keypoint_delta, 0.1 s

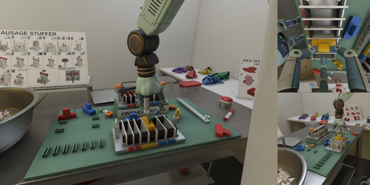R 50 252 457, 14 99 5, 25 -8 97, 29, tips 0 -25 146, 21 13 147, -15 9 144. Base. Camera 1225, 1 35 94, 100 -2 0

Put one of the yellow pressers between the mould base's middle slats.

R500505500504499515496501485t500506498i495493498m500500500 B500500500
